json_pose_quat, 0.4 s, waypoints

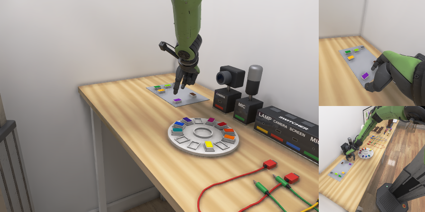R 283 -559 924, 16 22 -96, 85 -53 2, 30, tips 15 16 124, 15 77 126, 7 44 74, -10 41 66. Base. Camera -601 -437 1245, 91 -5 -41, -4 -100 3
{"arm": {"position": [0.283, -0.559, 0.924], "rotation": [0.058, -0.867, -0.480, -0.124], "gripper": 0.030, "thumb": [0.015, 0.016, 0.124], "index": [0.015, 0.077, 0.126], "middle": [0.007, 0.044, 0.074], "ring": [-0.010, 0.041, 0.066]}, "base": [0.000, 0.000, 0.000]}

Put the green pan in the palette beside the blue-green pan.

{"arm": {"position": [0.417, -0.515, 0.917], "rotation": [-0.036, -0.953, -0.278, -0.117], "thumb": [0.015, 0.015, 0.124], "ring": [-0.010, 0.040, 0.065]}}
